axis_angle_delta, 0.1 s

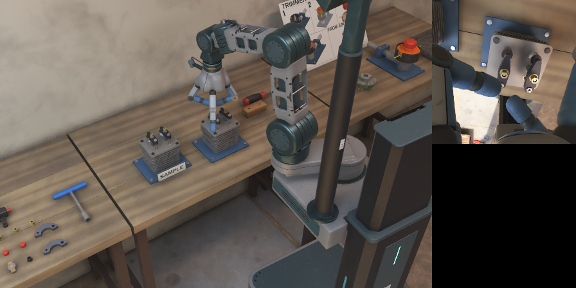R 429 246 992, 1 0 -100, -49 -87 -1, 15, tips 0 -17 127, 114 0 146, 0 17 128, -113 0 147. Base. Camera -764 876 2018, 66 -35 -66, -49 -87 -2

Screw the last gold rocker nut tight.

position: 1.5 0.4 4.3; rotation: -0.23 0.97 0.05 0.3; gripper: 5.4; thumb: 0.0 -2.1 1.6; index: 0.9 0.0 -0.7; middle: 0.0 2.5 2.1; ring: -0.9 0.0 -0.7
base: 0.0 0.0 0.0
